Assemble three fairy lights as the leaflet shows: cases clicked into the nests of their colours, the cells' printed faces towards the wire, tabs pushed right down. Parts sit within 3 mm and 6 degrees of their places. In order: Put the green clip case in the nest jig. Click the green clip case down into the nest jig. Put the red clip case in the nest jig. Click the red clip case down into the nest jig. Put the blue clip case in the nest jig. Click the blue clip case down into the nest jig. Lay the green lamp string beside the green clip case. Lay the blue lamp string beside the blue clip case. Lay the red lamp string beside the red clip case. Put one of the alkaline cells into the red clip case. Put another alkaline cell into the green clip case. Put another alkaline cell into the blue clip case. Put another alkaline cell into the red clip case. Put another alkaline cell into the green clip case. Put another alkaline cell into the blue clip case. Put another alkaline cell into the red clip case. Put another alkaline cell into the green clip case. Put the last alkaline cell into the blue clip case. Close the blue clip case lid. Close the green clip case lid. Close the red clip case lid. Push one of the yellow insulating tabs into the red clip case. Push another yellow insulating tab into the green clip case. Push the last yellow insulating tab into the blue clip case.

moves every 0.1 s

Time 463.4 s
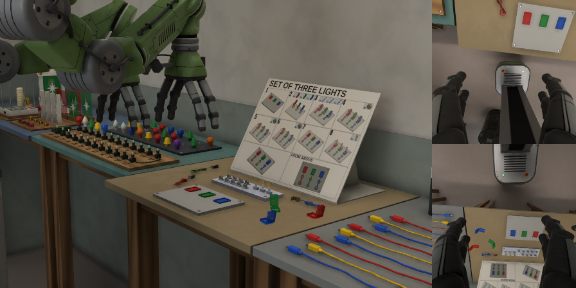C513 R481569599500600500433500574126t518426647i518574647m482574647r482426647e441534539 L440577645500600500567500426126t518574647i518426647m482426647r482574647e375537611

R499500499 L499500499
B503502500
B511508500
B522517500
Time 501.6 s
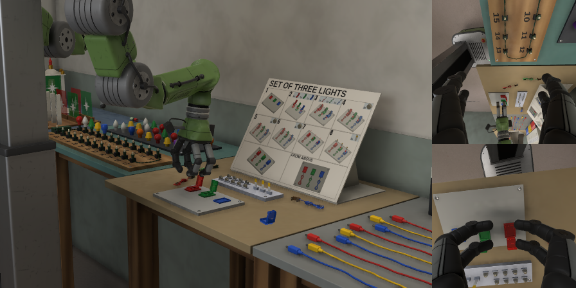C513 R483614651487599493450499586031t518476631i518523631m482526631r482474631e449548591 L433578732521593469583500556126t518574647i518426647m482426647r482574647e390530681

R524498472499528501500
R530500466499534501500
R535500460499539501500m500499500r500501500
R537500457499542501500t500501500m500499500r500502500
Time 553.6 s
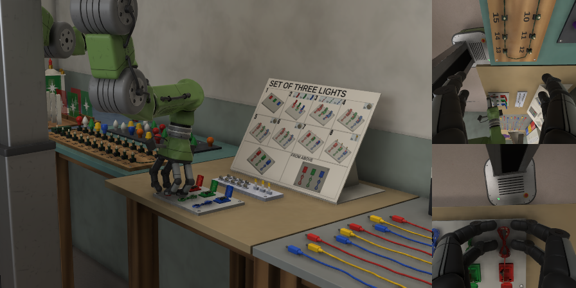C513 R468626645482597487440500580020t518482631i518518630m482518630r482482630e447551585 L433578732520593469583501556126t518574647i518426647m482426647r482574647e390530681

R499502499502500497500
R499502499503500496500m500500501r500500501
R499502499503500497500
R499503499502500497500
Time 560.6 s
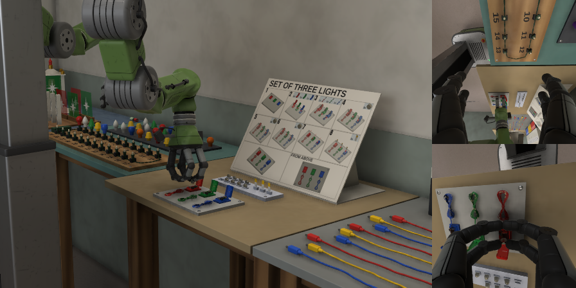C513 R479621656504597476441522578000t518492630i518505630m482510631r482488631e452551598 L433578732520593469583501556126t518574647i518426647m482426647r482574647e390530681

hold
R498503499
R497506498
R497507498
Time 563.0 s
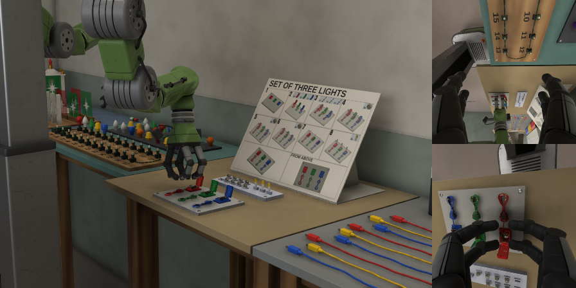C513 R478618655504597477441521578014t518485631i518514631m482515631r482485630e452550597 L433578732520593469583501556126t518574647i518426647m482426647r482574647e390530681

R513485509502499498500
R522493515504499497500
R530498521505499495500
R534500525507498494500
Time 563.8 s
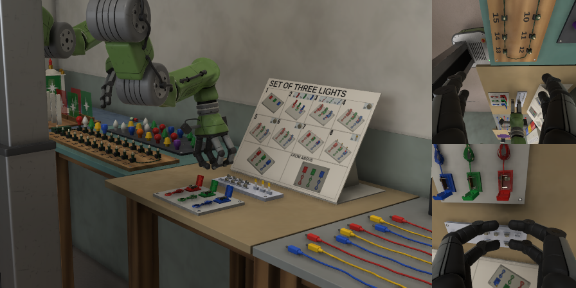C513 R500615671515598490440517578014t518485631i518515631m482515631r482485630e457550608 L433578732520593469583501556126t518574647i518426647m482426647r482574647e390530681

R508522505
R502523501
R500518499
R499510499
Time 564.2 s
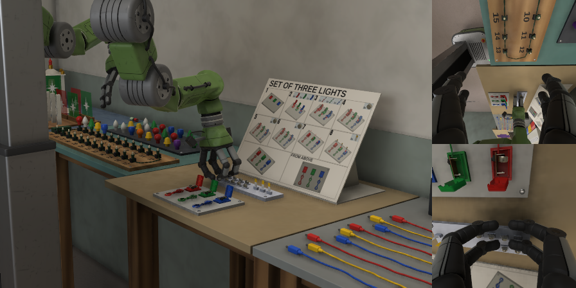C513 R503624673516598491440517578014t518485631i518515631m482515631r482485630e458551610 L433578732520593469583501556126t518574647i518426647m482426647r482574647e390530681

R499504499
hold
hold
hold
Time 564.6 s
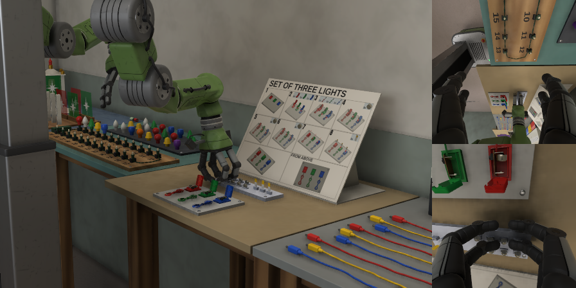C513 R502625673517598492440517578014t518485631i518515631m482515631r482485630e458551610 L433578732520593469583501556126t518574647i518426647m482426647r482574647e390530681

Rt500505500i500495500m500495500r500505500
hold
Rt500504500i500495500m500495500r500505500
Rt500504500i500495500m500495500r500502500
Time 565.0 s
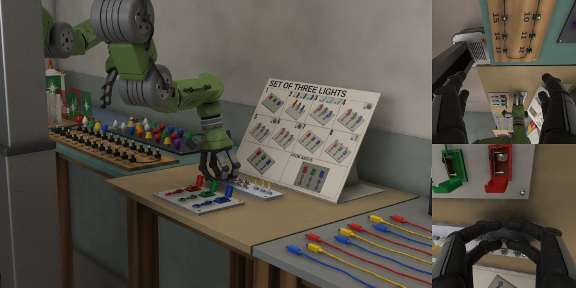C513 R502625673517598492440517578004t518490631i518510631m482511631r482489631e458551610 L433578732520593469583501556126t518574647i518426647m482426647r482574647e390530681

Ri500495500m500500499r500500499
Rt500504500i500495500m500500499r500500499
Rt500504500
Rt500501498i500497497m500495498r500504498
R500499499t500500498i500497497
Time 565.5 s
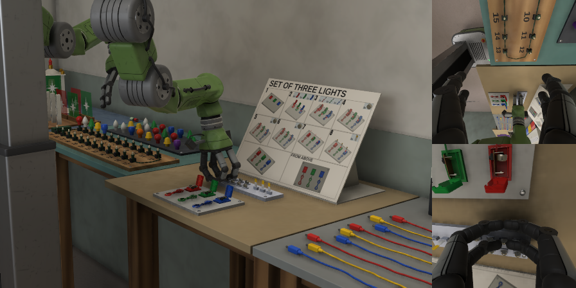C513 R502625673517598492440517578000t518493631i518506631m482511631r482488631e458551610 L433578732520593469583501556126t518574647i518426647m482426647r482574647e390530681

R500497499t500501498i500496497m500494498r500505498
R500493499
R500488500
R499482499
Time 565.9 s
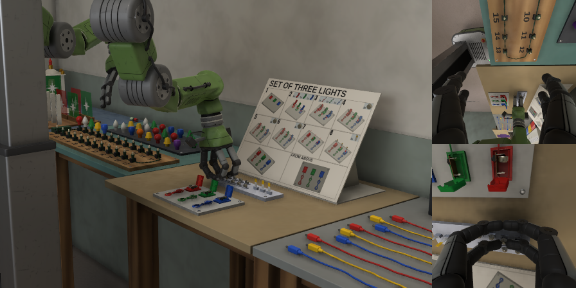C513 R503623673517598492440517578000t518493630i518505630m482510631r482488631e458551609 L433578732520593469583501556126t518574647i518426647m482426647r482574647e390530681

R498476497
R496477491499500501500
R492483482497501502500
R487491472496501503500
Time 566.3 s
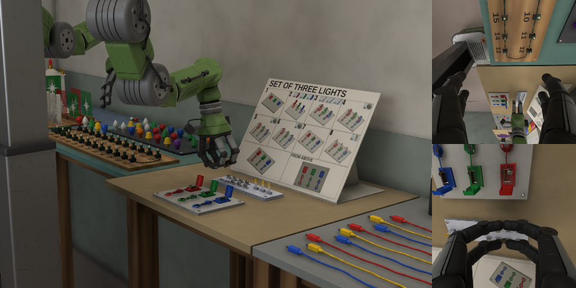C513 R501614670515598490440517578000t518493630i518505630m482510631r482488631e457550606 L433578732520593469583501556126t518574647i518426647m482426647r482574647e390530681

R484496464494501504500
R482498459493502505500
R481499458493502505500
R483500461494502505500
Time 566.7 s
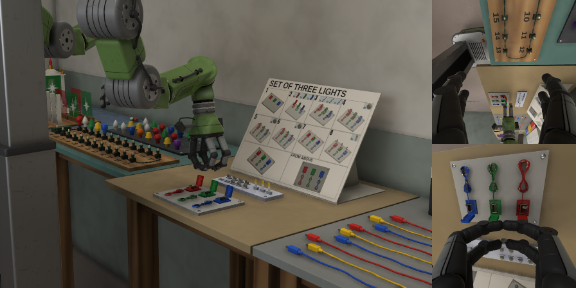C513 R493613652508598481441520578000t518493630i518505630m482510631r482488631e451550594 L433578732520593469583501556126t518574647i518426647m482426647r482574647e390530681

R486501467494501504500
R490506477496501503500
R494514487497501502500i500498499
R497519494
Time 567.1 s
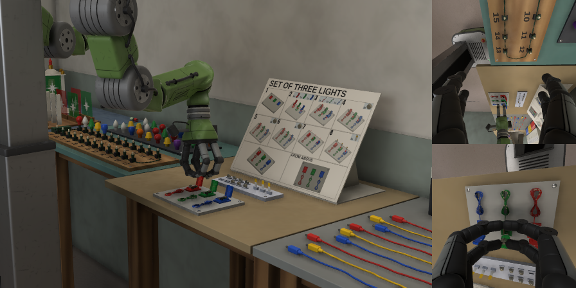C513 R489616644504597477441521578000t518493630i518505630m482510631r482488631e449550591 L433578732520593469583501556126t518574647i518426647m482426647r482574647e390530681

R499516498t500501500
R499511499
hold
Rt500501499
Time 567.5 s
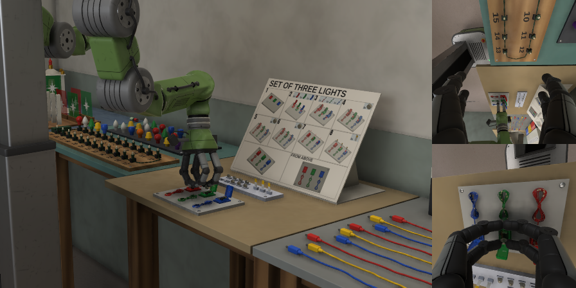C513 R489621643504597476441522578000t518492630i518505630m482510631r482488631e449551591 L433578732520593469583501556126t518574647i518426647m482426647r482574647e390530681

hold
hold
hold
R498503499
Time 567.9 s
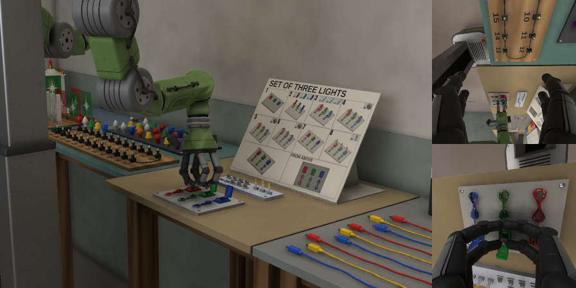C513 R489621643504597476441522578000t518492630i518505630m482510631r482488631e449551591 L433578732520593469583501556126t518574647i518426647m482426647r482574647e390530681

R497506498
R497507497
R498505498
R498503499t500502500i500497499
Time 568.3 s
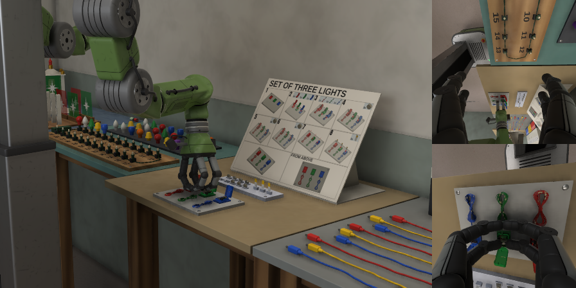C513 R488623643504597476441522578000t518492630i518505630m482510631r482488631e449551591 L433578732520593469583501556126t518574647i518426647m482426647r482574647e390530681

R499502499
R499502499
Rt500502499i500497498
Rt500501499
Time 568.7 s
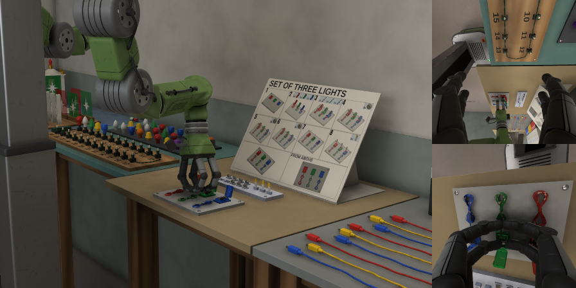C513 R488624643504597476441522578000t518492630i518505630m482510631r482488631e449551591 L433578732520593469583501556126t518574647i518426647m482426647r482574647e390530681

hold
hold
R500500498t500501499
hold
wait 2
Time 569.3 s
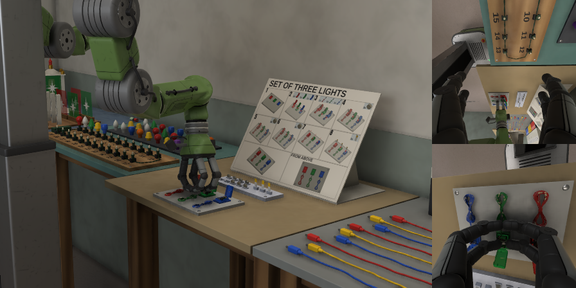C513 R488624643504597476441522578000t518492630i518505630m482510631r482488631e449551591 L433578732520593469583501556126t518574647i518426647m482426647r482574647e390530681

Rt500501499i500499499m500496498r500505498
Rt500497500i500504500m500499499r500502499
Rt500494500i500508500m500503499r500498499
Rt500493501i500509501m500505500r500497500
Rt500496500i500506500m500505500
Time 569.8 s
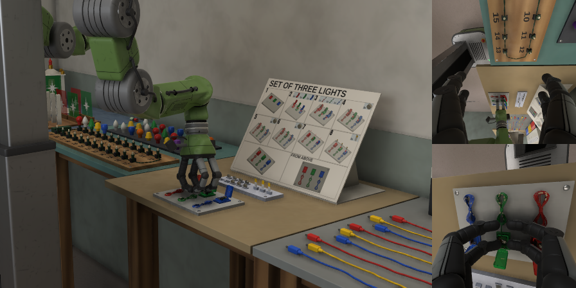C513 R488624643504597476441522578011t518486631i518513631m482513630r482487630e449551591 L433578732520593469583501556126t518574647i518426647m482426647r482574647e390530681

Ri500503500
Rm500501500
Rr500498500
R499496499
R499490499r500498501
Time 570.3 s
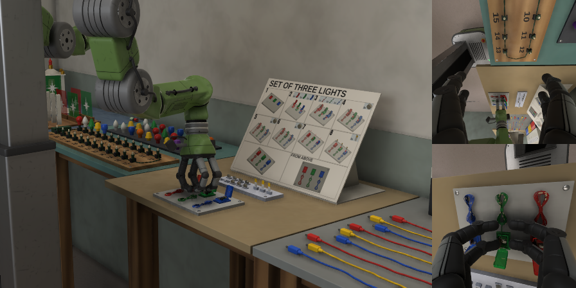C513 R488623643504597476441522578013t518485630i518515630m482515631r482485630e449551590 L433578732520593469583501556126t518574647i518426647m482426647r482574647e390530681

R500482500r500500501
R501476501r500501500
R505478506502500499500
R510486513503499498500
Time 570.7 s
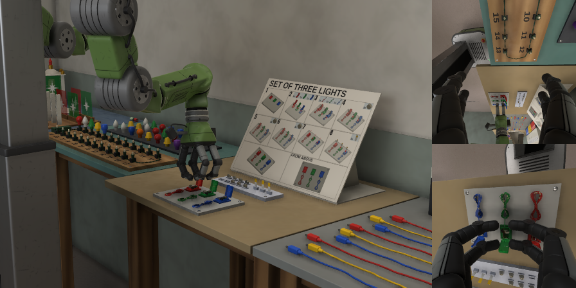C513 R488615644505597477441521578013t518485630i518515630m482515631r482485631e449550590 L433578732520593469583501556126t518574647i518426647m482426647r482574647e390530681

R517494522504499497500
R522499530505498495500
R526500535507498494500
R526500536507498495500
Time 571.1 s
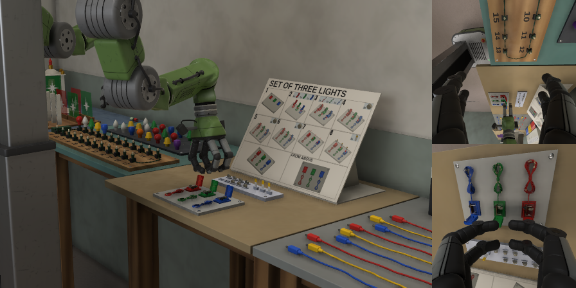C513 R497614655511598484440519578013t518485630i518515630m482515631r482485631e453551598 L433578732520593469583501556126t518574647i518426647m482426647r482574647e390530681

R524503532507499495500
R520507526506499496500
R513513517504499497500
R506521508
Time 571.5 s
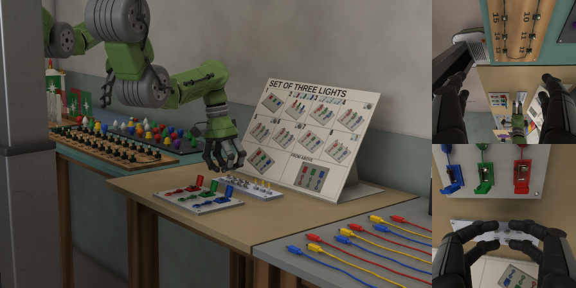C513 R506617667516598491440517578013t518485630i518515630m482515631r482485631e458551606 L433578732520593469583501556126t518574647i518426647m482426647r482574647e390530681

R501523501
R500518499
R499511499501500499500
hold
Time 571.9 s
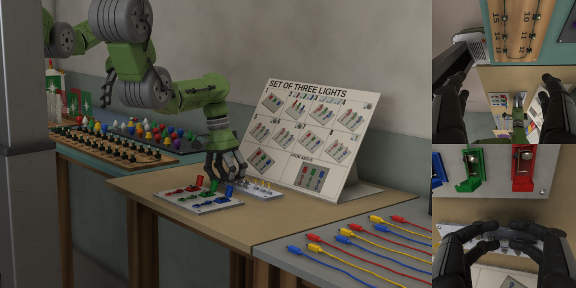C513 R506625668517598492440517578013t518485630i518515630m482515631r482485631e458552607 L433578732520593469583501556126t518574647i518426647m482426647r482574647e390530681

hold
hold
Rt500505500i500495500m500495500r500505500
hold
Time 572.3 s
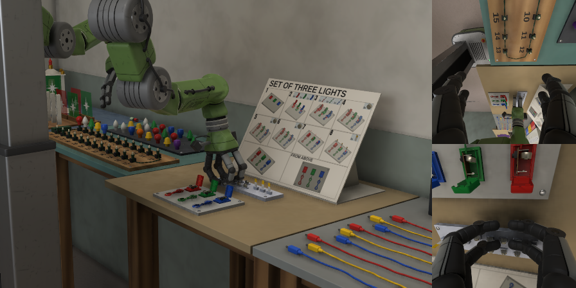C513 R506625668517598492440517578009t518488630i518513631m482513631r482488631e458552606 L433578732520593469583501556126t518574647i518426647m482426647r482574647e390530681

Ri500495500m500495500r500505500
Rt500503501i500495500m500495500r500501500
Rt500503501i500495500m500498500
Rt500504500i500495500m500500499r500500499
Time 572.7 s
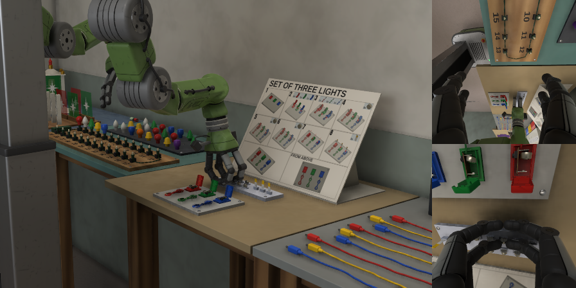C513 R506625668517598492440517579000t518492631i518507631m482510632r482488631e458552606 L433578732520593469583501556126t518574647i518426647m482426647r482574647e390530681

Rt500504500m500500499
R500500499t500501499i500498498m500495498r500505498
Rt500500498i500498497m500495498
hold
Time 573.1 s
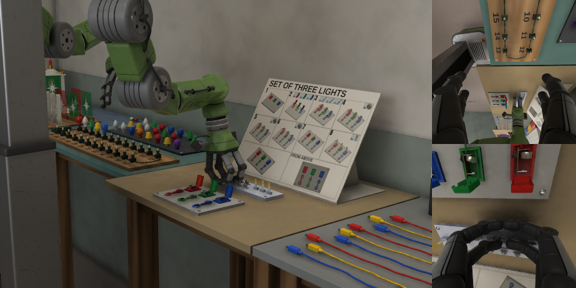C513 R506625668517598492440517578000t518493630i518506630m482510631r482488631e458552606 L433578732520593469583501556126t518574647i518426647m482426647r482574647e390530681

R500499498
R500498499i500498499
R500494499
R499489499
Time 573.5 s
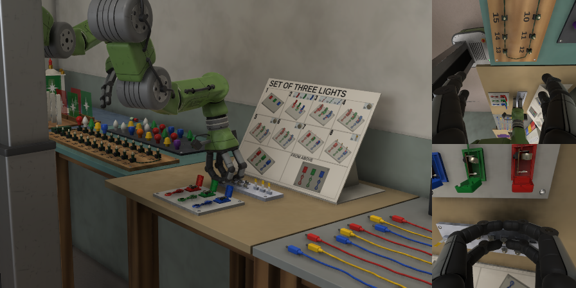C513 R506623668517598492440517578000t518492630i518506630m482510631r482488631e458552606 L433578732520593469583501556126t518574647i518426647m482426647r482574647e390530681

R499484499
R499478498
R499477493499500501500
R497482485498500502500
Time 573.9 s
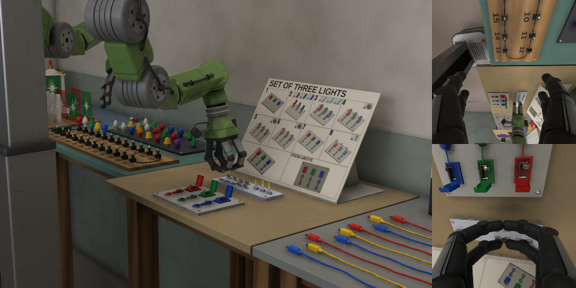C513 R506615666517598492440517578000t518492630i518506630m482510631r482488631e457551605 L433578732520593469583501556126t518574647i518426647m482426647r482574647e390530681

R495489476497501503500
R493495467496501503500
R491498460495501504500
R490499453494502504500
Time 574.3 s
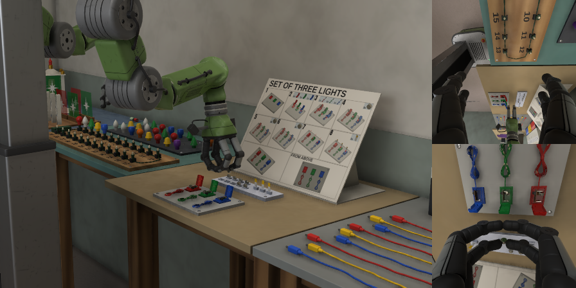C513 R503613652511598486440518578000t518492630i518506630m482510631r482488631e453551598 L433578732520593469583501556126t518574647i518426647m482426647r482574647e390530681

R490499453493502505500
R491499457494502504500e487493482 Le500501500
R492500464495501504500
R493502470496501503500
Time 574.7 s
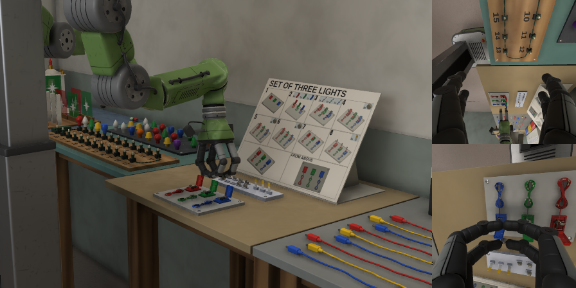C513 R499613635505598479441520578000t518492630i518506630m482510631r482488631e447549589 L433578732520593469583501556126t518574647i518426647m482426647r482574647e390530681

R495508479496501502500
R498514489
R499517496
R499515498
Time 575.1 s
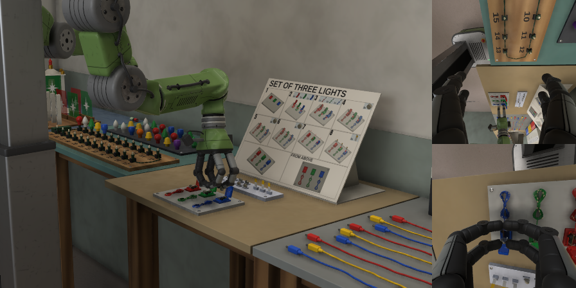C513 R498619631504597476441522578000t518492630i518506630m482510631r482488631e446550588 L433578732520593469583501556126t518574647i518426647m482426647r482574647e390530681

R499509499
R499504499
hold
hold
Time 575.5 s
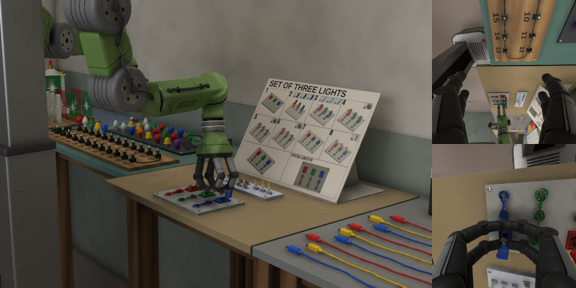C513 R498620631504597476441522578000t518492630i518506630m482510631r482488631e446550588 L433578732520593469583501556126t518574647i518426647m482426647r482574647e390530681

hold
R498503499
R497506498
R497507498
R498505498
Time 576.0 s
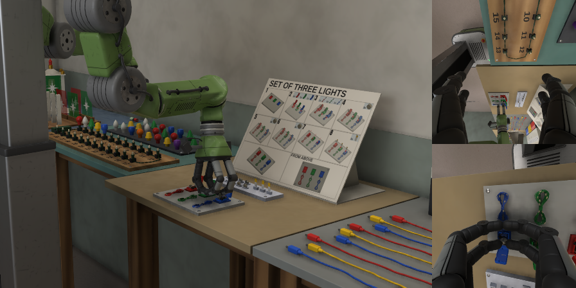C513 R497623630504597476441522578000t518492630i518506630m482510631r482488631e445550587 L433578732520593469583501556126t518574647i518426647m482426647r482574647e390530681

R499504499
R499503499
hold
hold
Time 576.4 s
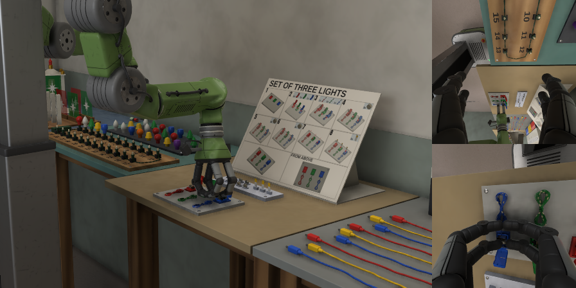C513 R497624630504597476441522578000t518492630i518506630m482510631r482488631e445550587 L433578732520593469583501556126t518574647i518426647m482426647r482574647e390530681

hold
hold
R499500498
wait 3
Ri500499500m500496498r500504498
Rt500497500i500503500m500499498r500501498
Rt500494501i500507501m500503499r500498499
Rt500494501i500508501m500504500r500497500
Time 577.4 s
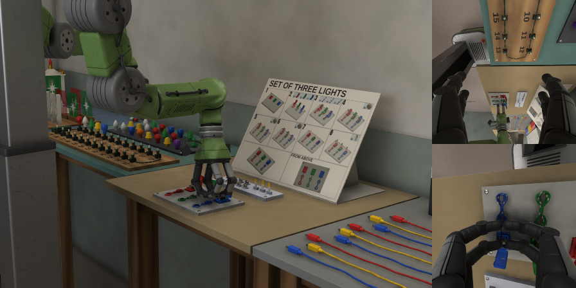C513 R497624630504597476441522578003t518489630i518508630m482511630r482488630e445550587 L433578732520593469583501556126t518574647i518426647m482426647r482574647e390530681

R500499500m500504500r500497500
Rt500498500
hold
hold
R500496499
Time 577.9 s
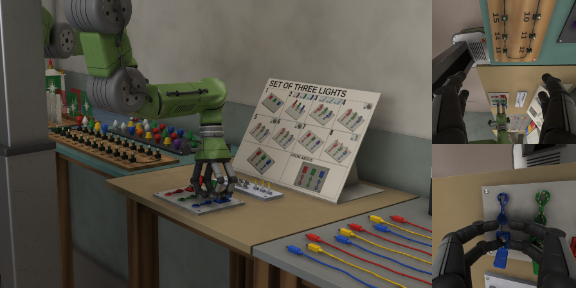C513 R497624630504597476441522578013t518485631i518514631m482515630r482485630e445550587 L433578732520593469583501556126t518574647i518426647m482426647r482574647e390530681

R499491499
R499484499
R499478500
R502478505501499499500
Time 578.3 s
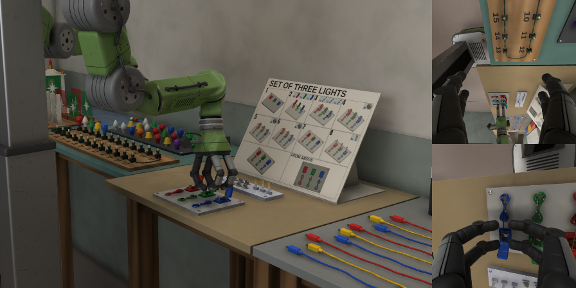C513 R497618630504597476441522578013t518485631i518514631m482515630r482485630e445549587 L433578732520593469583501556126t518574647i518426647m482426647r482574647e390530681

R505485512502499499500
R508492520503499498500
R511497528504499497500
R514500535505499496500
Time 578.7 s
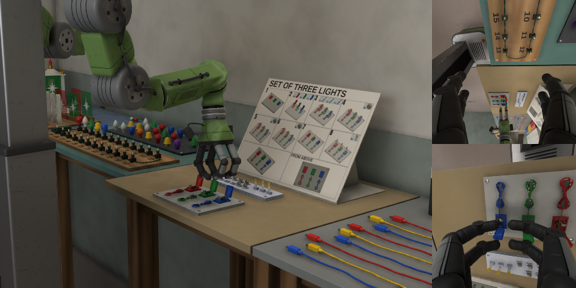C513 R500614638507598480441520578013t518485631i518514631m482515630r482485630e448549590 L433578732520593469583501556126t518574647i518426647m482426647r482574647e390530681

R517501541506499495500
R517500542507498495500
R515500538506498496500
R511504530505499496500
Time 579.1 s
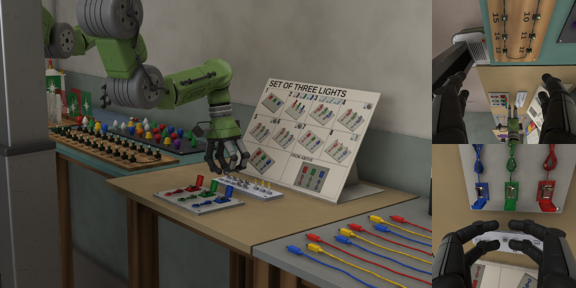C513 R507614655514598488440518578013t518485631i518514631m482515630r482485630e455550599 L433578732520593469583501556126t518574647i518426647m482426647r482574647e390530681

R509509523505499497500
R505516514
R502521506502500499500
R500521501
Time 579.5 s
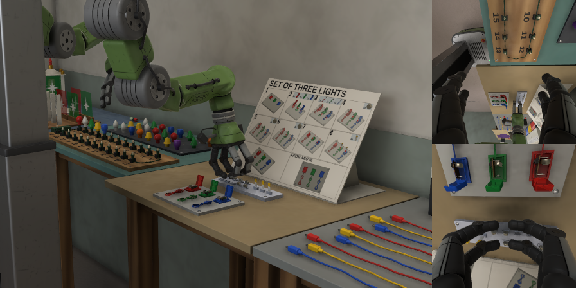C513 R510622662517598492440517579013t518485631i518514631m482515630r482485630e457551604 L433578732520593469583501556126t518574647i518426647m482426647r482574647e390530681

R500516499
R500509499
hold
R499500499
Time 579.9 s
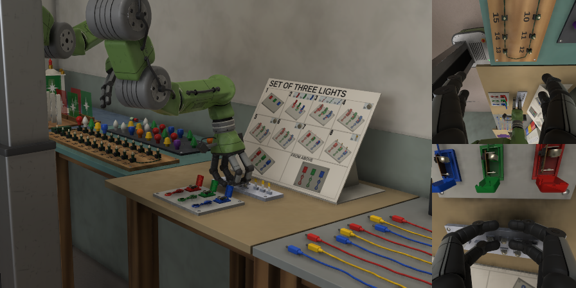C513 R510625663517598492440517579013t518485631i518514631m482515630r482485630e457551604 L433578732520593469583501556126t518574647i518426647m482426647r482574647e390530681

hold
hold
Rt500506500i500495500m500495500r500505500
hold
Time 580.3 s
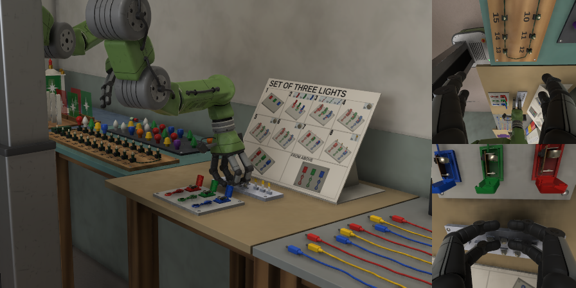C513 R510625663517598492440516579008t518488631i518512631m482513631r482488630e457551604 L433578732520593469583501556126t518574647i518426647m482426647r482574647e390530681

Rt500505500i500495500m500495500r500505500
Rt500504500i500494500m500495500r500505500
Rt500503500i500494500m500499500r500500499
Rt500504500m500500499r500500499
